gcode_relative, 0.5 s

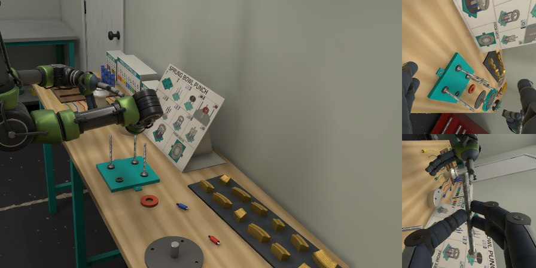R 491 -4 248, 17 98 -11, 16 8 98, 2, tips 0 -10 145, 12 9 146, -12 9 146. L 493 195 166, 50 -62 -61, 43 -43 79, 126, tips 0 75 145, 12 -74 147, -12 -74 147. Base. Camera 50 -1178 783, 47 76 -44, 87 -49 9

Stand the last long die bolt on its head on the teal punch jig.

T1 G91 G1 X-17.8 Y-17.6 Z-20.7 A13.4 B22.2 C-15.0 S0.0
